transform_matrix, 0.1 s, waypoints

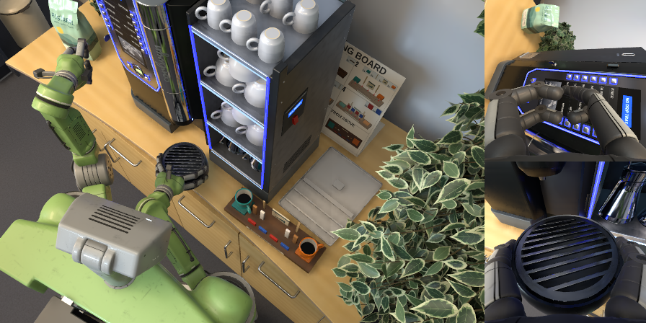R 463 202 125, 87 18 -47, 20 -98 -1, 126, tips 17 -79 143, 18 81 141, -18 86 138, -18 -83 140. L 488 480 519, 80 43 -41, 40 11 91, 0, tips 0 0 147, 18 -11 108, -18 -11 108, -18 11 108. Base. Camera -28 -318 1493, 39 23 -89, 47 -88 -2
right matrix: 0.460 0.199 0.865 0.463 0.087 -0.980 0.179 0.202 0.883 -0.007 -0.469 0.125; gripper: 0.126; thumb: 0.017 -0.079 0.143; index: 0.018 0.081 0.141; middle: -0.018 0.086 0.138; ring: -0.018 -0.083 0.140
left matrix: -0.440 0.400 0.804 0.488 0.894 0.115 0.433 0.480 0.081 0.909 -0.408 0.519; gripper: 0.000; thumb: 0.000 0.000 0.147; index: 0.018 -0.011 0.108; middle: -0.018 -0.011 0.108; ring: -0.018 0.011 0.108
base: 0.000 0.000 0.000

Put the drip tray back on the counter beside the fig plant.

right matrix: 0.461 0.146 0.875 0.451 0.064 -0.989 0.131 0.161 0.885 -0.005 -0.465 0.145; thumb: 0.017 -0.054 0.150; index: 0.019 0.039 0.150; middle: -0.018 0.048 0.149; ring: -0.017 -0.037 0.150
left matrix: -0.438 0.399 0.806 0.487 0.896 0.116 0.429 0.480 0.078 0.910 -0.408 0.520; thumb: 0.000 0.001 0.147; index: 0.018 -0.012 0.109; middle: -0.018 -0.012 0.108; ring: -0.018 0.012 0.108
base: 0.000 0.000 -0.001
